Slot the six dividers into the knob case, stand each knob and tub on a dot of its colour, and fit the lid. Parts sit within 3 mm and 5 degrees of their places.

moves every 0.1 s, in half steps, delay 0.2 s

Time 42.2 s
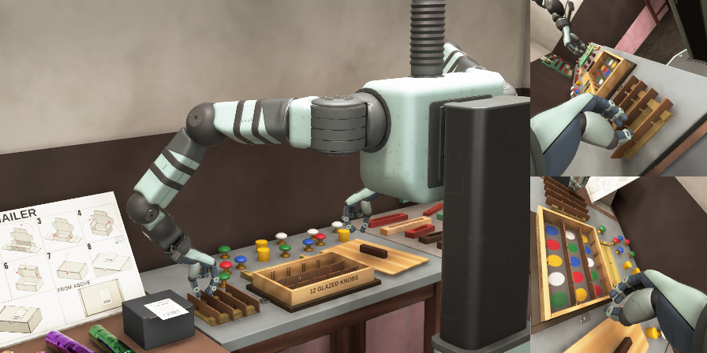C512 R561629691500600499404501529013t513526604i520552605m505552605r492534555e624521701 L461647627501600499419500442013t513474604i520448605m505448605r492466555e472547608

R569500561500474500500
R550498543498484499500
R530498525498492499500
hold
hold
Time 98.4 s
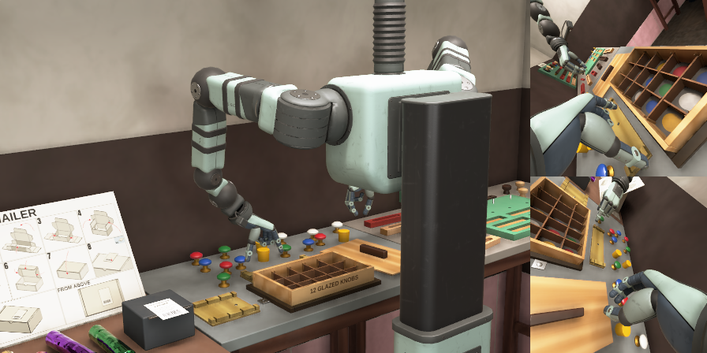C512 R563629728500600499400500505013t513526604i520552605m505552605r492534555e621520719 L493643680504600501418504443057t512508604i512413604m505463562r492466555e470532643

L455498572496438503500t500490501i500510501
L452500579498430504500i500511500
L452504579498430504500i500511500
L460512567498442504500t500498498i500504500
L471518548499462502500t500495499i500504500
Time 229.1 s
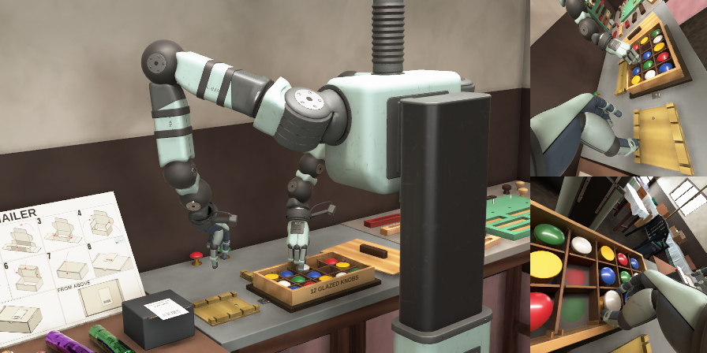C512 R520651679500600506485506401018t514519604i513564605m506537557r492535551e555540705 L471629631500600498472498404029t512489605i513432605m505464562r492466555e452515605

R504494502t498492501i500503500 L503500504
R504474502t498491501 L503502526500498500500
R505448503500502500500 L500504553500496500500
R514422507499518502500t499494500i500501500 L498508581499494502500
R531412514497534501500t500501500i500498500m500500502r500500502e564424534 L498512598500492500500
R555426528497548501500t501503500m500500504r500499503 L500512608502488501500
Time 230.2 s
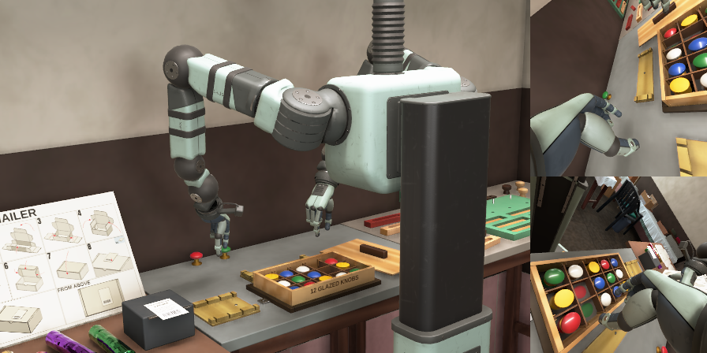C512 R539628689501600504434504425024t513514605i513564605m506537561r492534555e589518718 L469634670500600498485498401029t512490605i513432605m505464562r492466555e462520630

R592500548499570502500 L496512608500484500500
R594500549497566501500r500500501e637510491 L495512606500484500500
R593498546497558501500 L495514606502486501500
R588498543499550502500 L495516606502488501500
R570500535500536500500 L493520600502488501500
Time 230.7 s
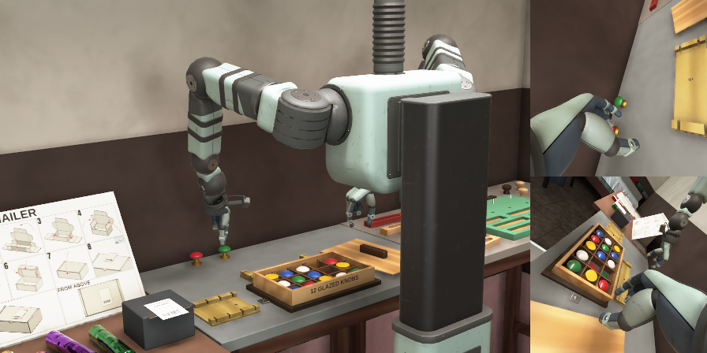C512 R565629703501600501402501480023t513514605i513564605m506537562r492534555e626520717 L467639700500600498500498400029t512490605i513432605m505464562r492466555e471530644

R549500523500522500500 L491526595502490501500
R524498511500510500500 L491530571501492498500
R505498503 L495528544503494499500
L496516518
hold
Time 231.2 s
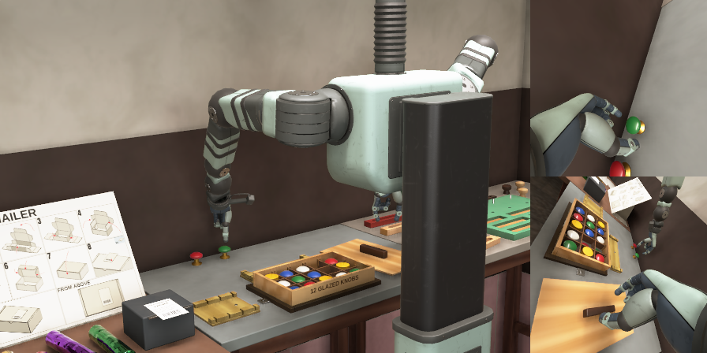C512 R579629710499600500400499505023t513514605i513564605m506537562r492534556e639520712 L466647726500600498509498400029t512490605i513432605m505464562r492466555e480549651

R502498496 L499496497
hold
hold
hold
hold
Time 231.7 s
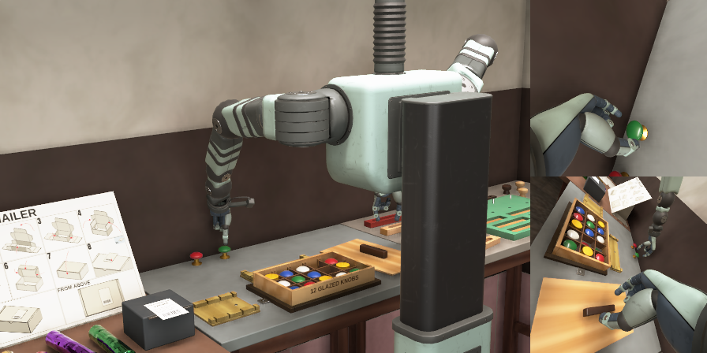C512 R579629710500600500400500504023t513514605i513564605m506537562r492534556e638519712 L466647726500600499509499400029t512490605i513432605m505464562r492466555e481551652

hold
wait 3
R498498495 L498498495
hold
hold
hold
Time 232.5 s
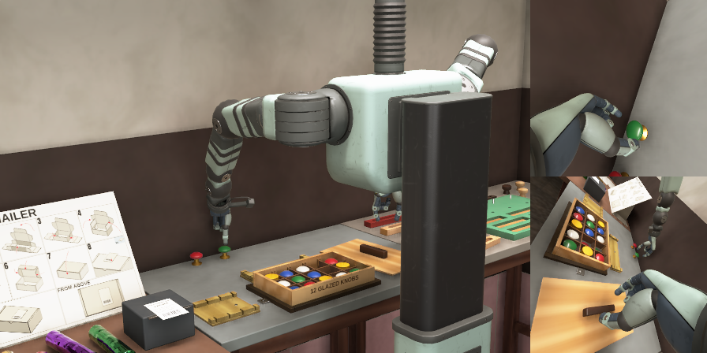C512 R579629710500600500400500504023t513514605i513564605m506537562r492534556e638520712 L466648726500600499509499400029t512490605i513432605m505464562r492466555e481551652

L496512498
L493526501
R499498497 L496534500498500499500
L497530496
L500518496
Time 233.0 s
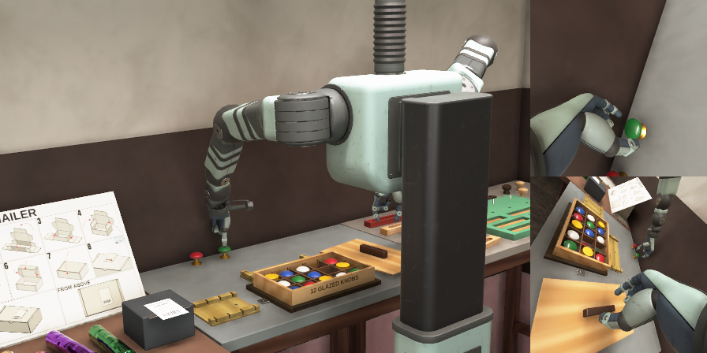C512 R579629710500600500400500504023t513514605i513564605m506537562r492534556e638520712 L465651727500600498509498400029t512490605i513432605m505464562r492466555e482558651

hold
hold
hold
Lt500497500i500502500
Lt500494500i500505500
hold
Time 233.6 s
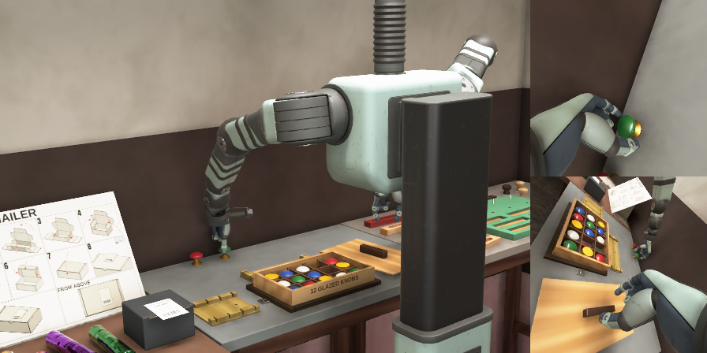C512 R579629710500600500400500504023t513514605i513564605m506537562r492534556e638519712 L465655727500600498509498400028t513488605i513433605m505464562r492466555e483561651

Lt500495500i500505500
Lt500495500i500505500
Lt500495500i500505500
Lt500499500i500501500
Lt500495499i500504499m500500499r500500499
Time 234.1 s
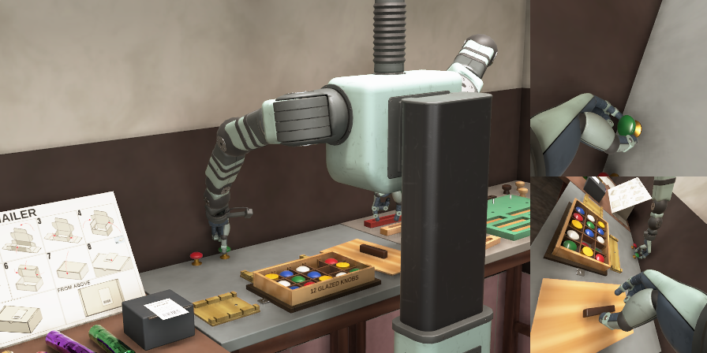C512 R579629710500600500400500504023t513514605i513564605m506537562r492534556e638520712 L465655727500600498509498400019t513483605i513438605m505464562r492466555e483561651

L500494496m500500497r500500498
L500472496t500494499i500506499
L504446495500502500500m500500497r500500498
L523428484500514500500m500500497r500500498
L546428468500530500500
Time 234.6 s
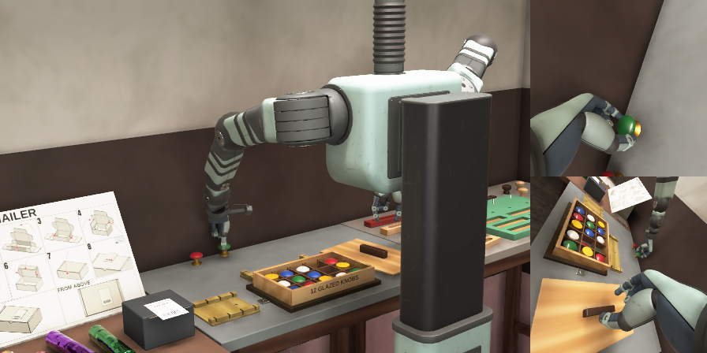C512 R579629710500600500400500504023t513514605i513564605m506537562r492534556e638519712 L465649726500600498509498400018t512482605i512438605m505464559r492466553e481553651

L567450452500550500500
L583476442500564500500r500499499
L585492441500570500500e499476497
L583498446500572500500
L579500449499574497500
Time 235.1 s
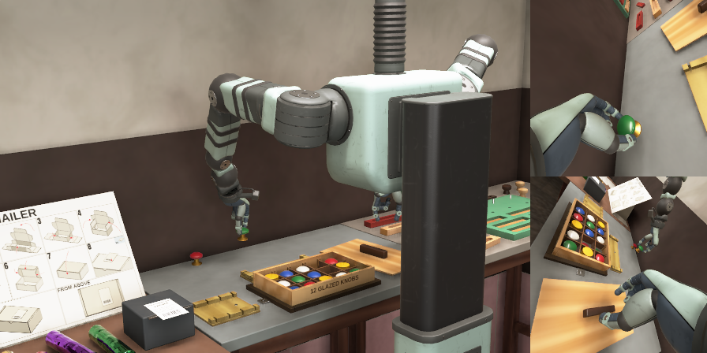C512 R579628710500600500400500504023t513514605i513564605m506537562r492534556e638520712 L483638714499600498462498408018t512482605i512439605m505464557r492466551e479534651

L575500449499574497500
L576502447500574500500
L576500447500572500500
L580500447499572497500
L582500443498572499500
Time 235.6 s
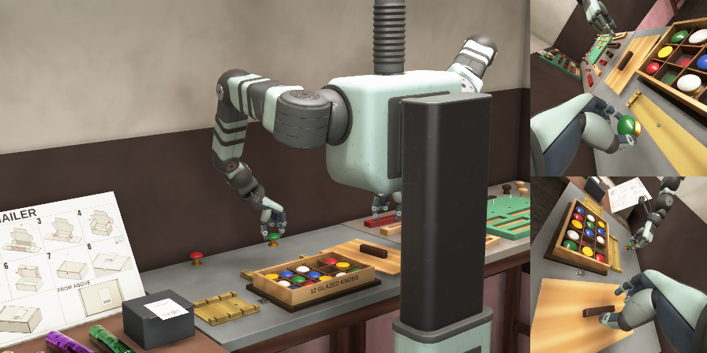C512 R579629710500600500400500504023t513514605i513564605m506537562r492534556e638519712 L504638701499600499411498454018t512482605i512439605m505464557r492465551e486533654

L584504442500568500500e543496516
L582506443500560500500e528498511
L563514455501542498500e519506507
L540518470501526498500e513516506
L521512483500512500500
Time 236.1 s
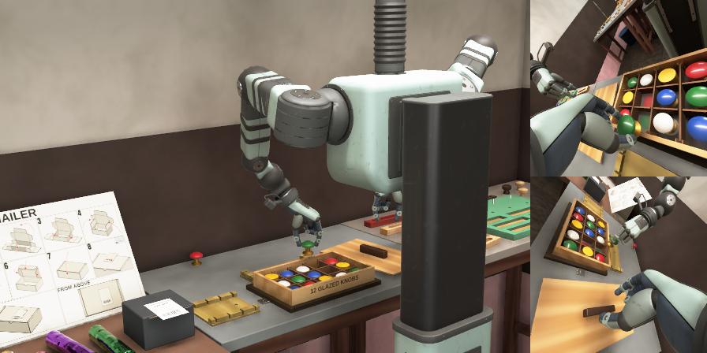C512 R579629710500600500400500504023t513514605i513564605m506537562r492534556e638519712 L526640687499600499401499511018t512482605i512439605m505464557r492465551e496533658

L505504494500504500500
hold
hold
hold
hold
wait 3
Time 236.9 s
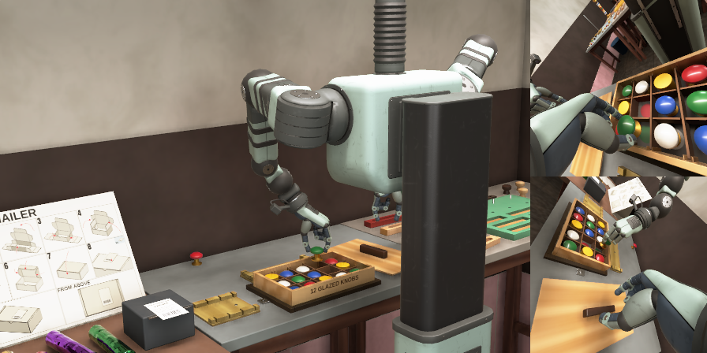C512 R579629710500600500400500504023t513514605i513564605m506537562r492534556e638519712 L528642685499600499401500516018t512482605i512439605m505464557r492465551e497534659

hold
L502514501500500504500e499516502
L501532503501500507500e499528502
L502534501501500507500e493532501
L501530498501500507500e497526501
L501524498e497522496
L501516498501500503500t499495499i501506499m500499499r499500499
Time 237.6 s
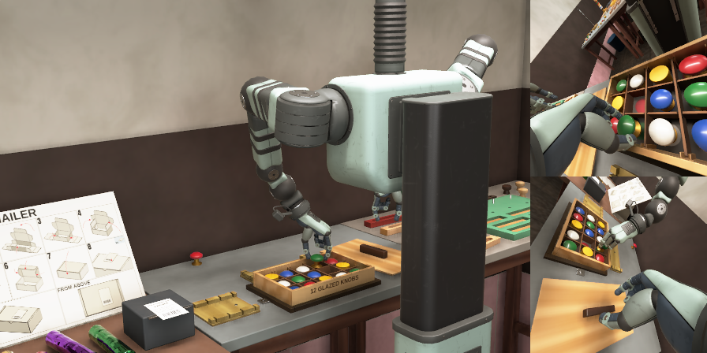C512 R579629710500600500400500504023t513514605i513564605m506537562r492534556e638519712 L528650686494600500402494517018t512482605i512439605m505464557r492465551e497540659

L499506497
hold
L499500497i501505500
Lt499496499m500500501r500500501
Lt500497499i501504499
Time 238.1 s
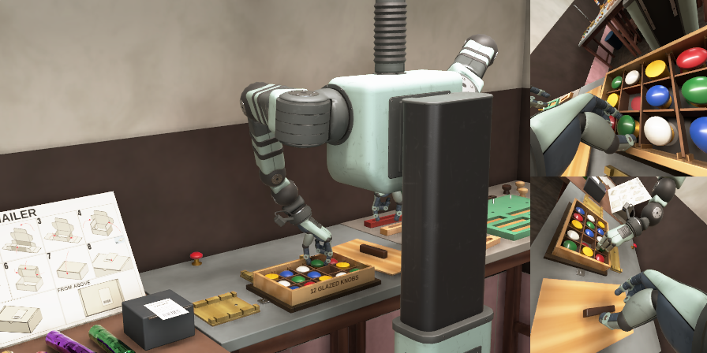C512 R579628710500600500400500504023t513514605i513564605m506537562r492534556e638520712 L529652686493600500402493517018t512482605i513438605m505463556r491465550e496542659

Lt500499500i500502500m500501500r501500500
Lt500501500i500500499m500500499r500500499
hold
Lt500502500i500499500
Li500499500
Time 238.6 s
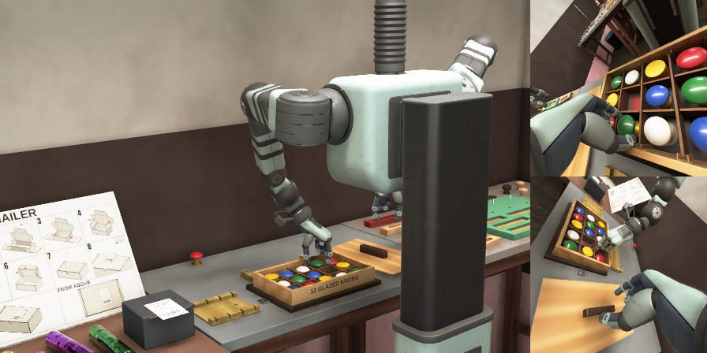C512 R579629710500600500400500504023t513514605i513564605m506537562r492534556e638520712 L529652686493600500402493517019t512482604i513438605m505463556r491465550e497542659

L499496497t500503500i500498500
L499480497t500504500i499498500e487486494
L498462499i499498500e486470493
L499454497i499500500e487466494
L500460496i500501500m500500502r500500502e494468495
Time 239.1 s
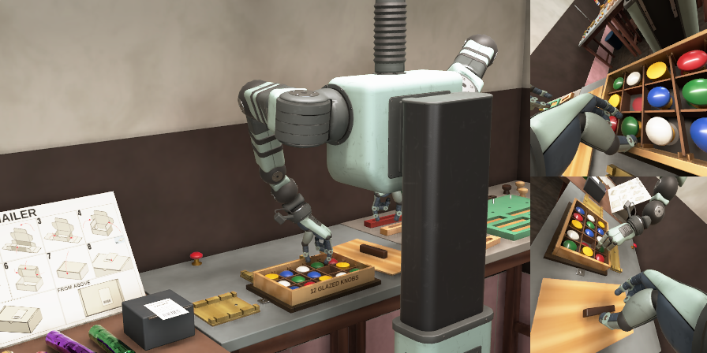C512 R579629710500600500400500504023t513514605i513564605m506537562r492534556e638519712 L528648686493600500402493516023t513485604i512436605m505463556r491465550e495538658

L500476496m500501504r500501504
Lm500500505r500501504
Lm500500504r500500504
Lt500499500
hold
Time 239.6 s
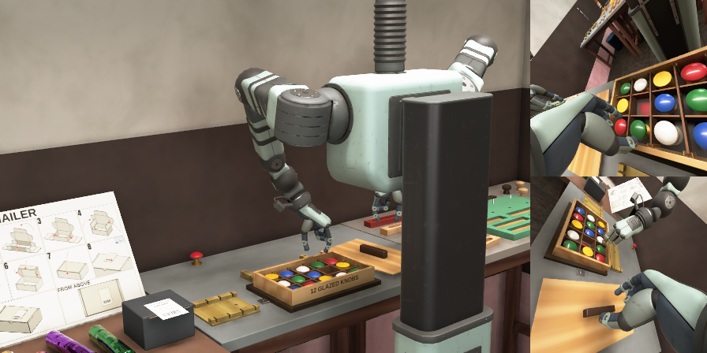C512 R579629710500600500400500504023t513514605i513564605m506537562r492534556e638520712 L528642686493600500402493516023t512486604i512436605m505463561r491466554e494533658

Lm500500501
Lt500501500i500499500
Lt500506501i500492501
Lt500515501i500483501
Lt500521499i500478499
Lt500520498i500483498
Li501491498
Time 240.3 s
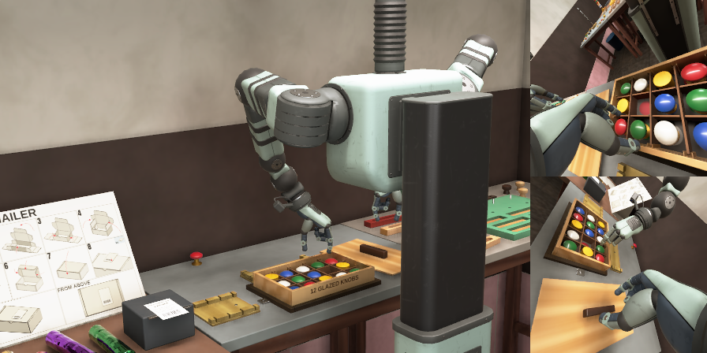C512 R579629710500600500400500504023t513514605i513564605m506537562r492534556e638520712 L528642686493600500402493516043t512498605i512420606m505463562r491466555e494534658

hold
hold
hold
L473498505502494501500t500493501i499504501
L444500516505486503500t500490499i499507501
L417500525508476502500t500488494i499510497
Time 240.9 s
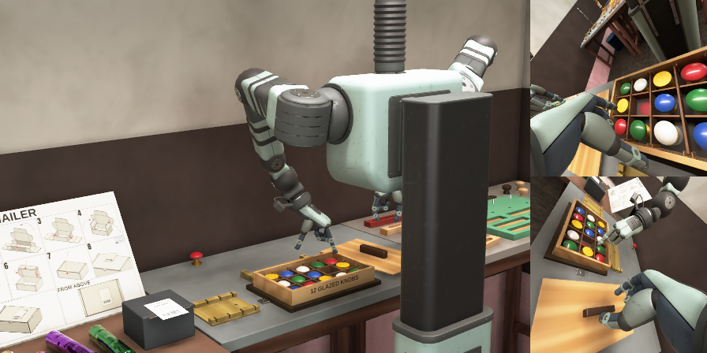C512 R579629710500600500400500504023t513514605i513564605m506537562r492534556e638520712 L528642686493600500402493516060t512510603i513412604m505463562r491466555e493533657

L399500532513468501500t500489489i500510491
L392500533514460502500t500489488i500510488
L392500533514456504500t500495493i501509489
L392498533515452505500t500495495i500503494
L394498534517450506500t500499499i500499500
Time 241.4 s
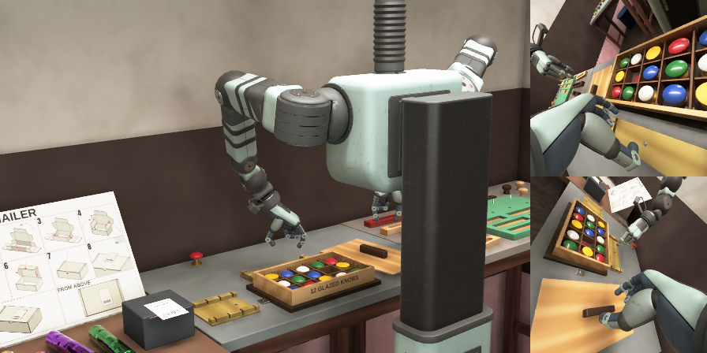C512 R579629710500600500400500504023t513514605i513564605m506537562r492534556e638520712 L502643695489599507401490486033t513492593i512428595m505463562r491466555e478535650

L394500534518450504500t500497499i500502499m500500499r500500499
L394500534518450504500t500499499i500502499m500501500r501500500
L392500533518452504500e465532470
L394500534515456505500m500500501e471536473
L395508530514460504500
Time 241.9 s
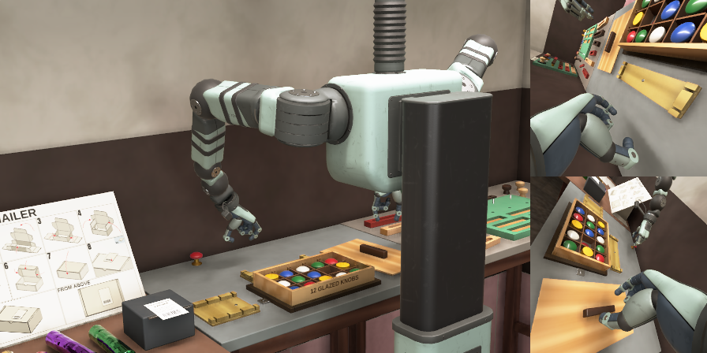C512 R579628710500600500400500504023t513514605i513564605m506537562r492534556e638520712 L472643705480597515419492441028t513489591i513432591m505464562r492466555e467540641

L402516529512466503500
L430528522508474502500
L461534513506484501500t500501500
L485522504504492502500
L496506498
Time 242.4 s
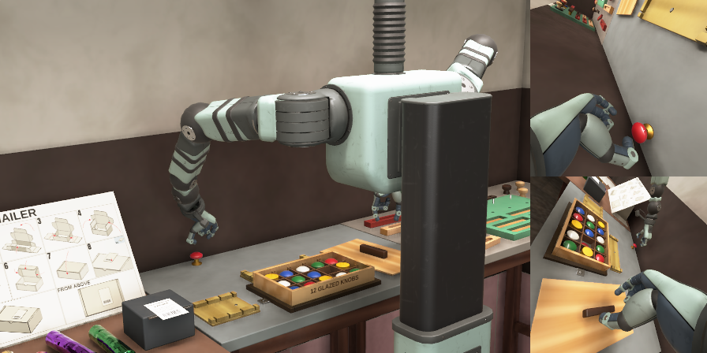C512 R579628710500600500400500504023t513514605i513564605m506537562r492534556e638520712 L448648713472595517442497419028t513488590i513432591m505463563r492466555e465555638

hold
hold
hold
hold
hold
